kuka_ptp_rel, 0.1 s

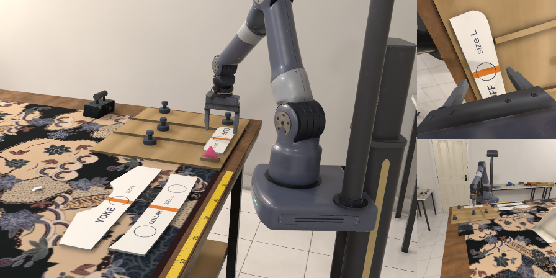R joints 61 31 101 0 47 -135, 248 -343 54, 0 0 -100, 96 -27 0, 90. Torso joints 446. Base. Camera 381 1291 614, -5 -94 -35, -100 4 4

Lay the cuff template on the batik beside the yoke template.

PTP_REL {A1 -0.01, A2 1.07, A3 0.37, A4 0.00, A5 -1.44, A6 0.02}
